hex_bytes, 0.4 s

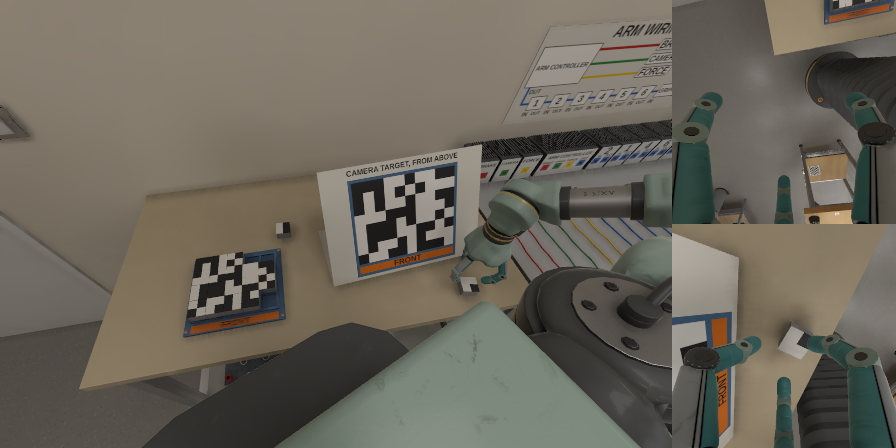R 329 601 350, -1 100 0, -6 0 -100, 60, tips 0 -38 147, 33 19 147, -33 19 147. L -499 263 9, 0 100 0, 86 0 52, 142, tips 0 82 147, 71 -41 147, -71 -41 147. Base. Head -31 50. Camera 671, 0 77 64, 100 0 0

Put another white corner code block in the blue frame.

8537F980E7F37F87CF936800800800800800800800800800804800801800800800000800800800800800800800800800800800800800800
